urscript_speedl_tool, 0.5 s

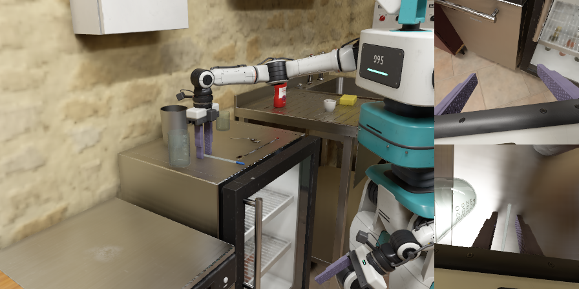R -51 471 1263, 0 100 0, 55 0 84, 38. L 283 749 864, -70 71 11, 8 -8 99, 128. Camera 1364, 0 33 94, 100 1 0

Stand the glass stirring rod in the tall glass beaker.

speedl(in_tool([0.000, 0.000, 0.005, 0.00, 0.00, 0.00]), a=5) # right
rq_move(255) # right
speedl(in_tool([0.000, 0.000, 0.000, 0.00, 0.00, 0.00]), a=5) # left
rq_move(0) # left
